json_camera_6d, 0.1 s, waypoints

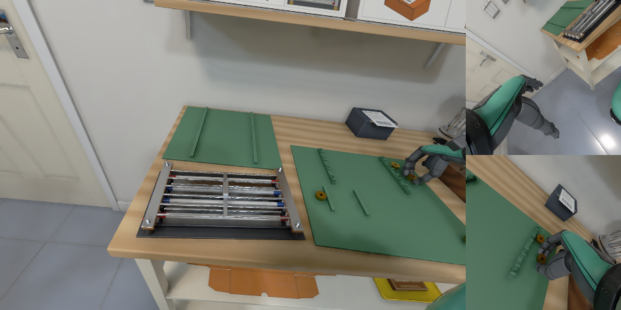R 516 61 555, -10 77 63, 7 -63 77, 18, tips 15 31 124, 24 63 125, 6 64 125, -10 40 64, -21 39 57. L -445 141 36, -11 77 62, -15 61 -78, 96, tips 15 12 123, 21 -106 124, 4 -106 125, -13 -107 122, -28 -104 102. Base. Head -22 25. Camera 1187, 10 -77 -63
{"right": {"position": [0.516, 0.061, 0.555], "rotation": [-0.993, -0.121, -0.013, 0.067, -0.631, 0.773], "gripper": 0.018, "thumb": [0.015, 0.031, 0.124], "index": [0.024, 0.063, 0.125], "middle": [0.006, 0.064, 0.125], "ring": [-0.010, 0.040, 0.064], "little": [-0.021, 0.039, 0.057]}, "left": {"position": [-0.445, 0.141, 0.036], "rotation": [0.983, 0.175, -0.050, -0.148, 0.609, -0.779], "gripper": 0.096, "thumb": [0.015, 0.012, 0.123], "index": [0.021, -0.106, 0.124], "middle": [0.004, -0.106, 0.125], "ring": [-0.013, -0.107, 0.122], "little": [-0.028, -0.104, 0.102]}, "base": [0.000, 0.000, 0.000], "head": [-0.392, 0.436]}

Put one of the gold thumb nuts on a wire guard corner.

{"right": {"position": [0.515, 0.061, 0.555], "rotation": [-0.992, -0.122, -0.024, 0.059, -0.632, 0.772], "gripper": 0.004, "thumb": [0.016, 0.039, 0.122], "index": [0.024, 0.060, 0.124], "middle": [0.006, 0.060, 0.124], "ring": [-0.010, 0.040, 0.062], "little": [-0.020, 0.039, 0.056]}, "left": {"position": [-0.446, 0.141, 0.036], "rotation": [0.983, 0.178, -0.047, -0.148, 0.611, -0.777], "gripper": 0.096, "thumb": [0.015, 0.012, 0.123], "index": [0.021, -0.106, 0.124], "middle": [0.004, -0.106, 0.125], "ring": [-0.013, -0.107, 0.122], "little": [-0.028, -0.104, 0.102]}, "base": [0.000, 0.000, 0.000], "head": [-0.389, 0.435]}
